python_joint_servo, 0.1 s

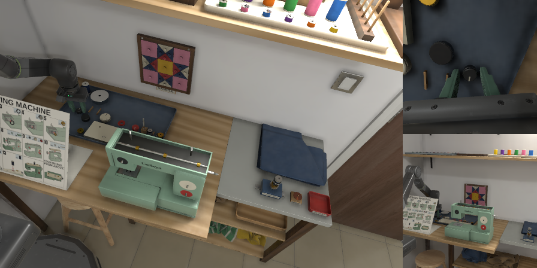R joints -7 58 66 0 55 -6, 674 13 21, 0 0 -100, -22 98 0, 36. Torso joints 441. Base. Camera -12 -621 892, 64 5 -77, 22 -97 12
arm.servo_j([-0.126, 1.016, 1.155, 0.003, 0.965, -0.099])
arm.gripper.move(0.036)
torso.move(0.441)
base.move(0.000, 0.000, 0.000)

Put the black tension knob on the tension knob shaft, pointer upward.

arm.servo_j([-0.127, 1.016, 1.154, 0.003, 0.966, -0.099])
arm.gripper.move(0.000)
